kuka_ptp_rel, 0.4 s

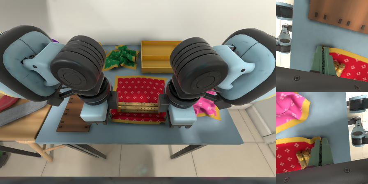R joints 121 31 -79 128 92 -99 7, 384 -95 23, -4 0 -100, -100 0 4, 2. L joints 124 32 -82 127 92 -96 5, 392 96 22, -4 -1 -100, 100 1 -4, 2. Torso joints 216. Base. Head 0 54. Camera 245 0 363, 58 0 -81, 0 -100 0

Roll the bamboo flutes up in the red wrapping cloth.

R: PTP_REL {A1 -0.44, A2 -0.47, A3 1.63, A4 -6.36, A5 6.92, A6 -1.42, A7 -4.64}
R: GRIP(5.3)
L: PTP_REL {A1 -0.50, A2 -0.57, A3 1.66, A4 -6.55, A5 7.29, A6 -1.76, A7 -4.92}
L: GRIP(1.4)
